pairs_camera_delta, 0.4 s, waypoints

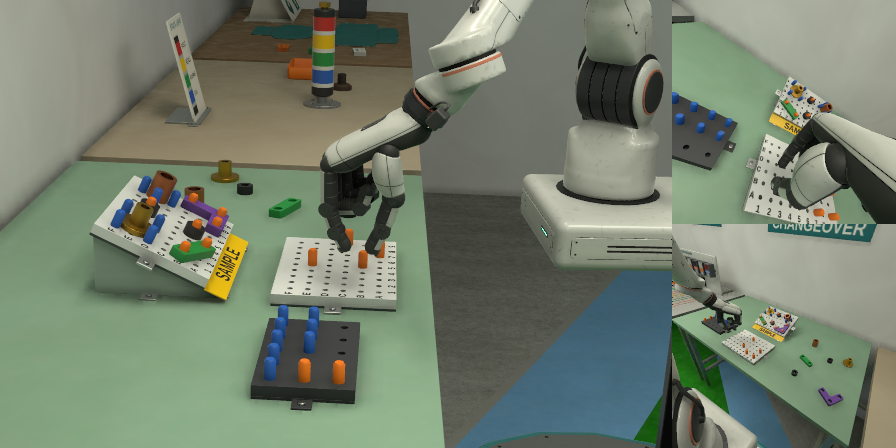R 31 22 1553, -2 95 32, -96 -11 25, 5, tips 21 47 176, 22 87 178, 9 60 101, -14 57 89, -31 55 81. Camera 591, 3 -95 -31

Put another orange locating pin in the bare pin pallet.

position x=-14 y=+45 z=-139 rotation rx=+0.0 ry=-15.0 rz=-4.7 grip=+1 thumb thumb_x=+0 thumb_y=+1 thumb_z=+0 index index_x=+0 index_y=-1 index_z=+0 middle middle_x=-1 middle_y=+2 middle_z=+4 ring ring_x=+0 ring_y=+0 ring_z=+4 little little_x=+1 little_y=+0 little_z=+4
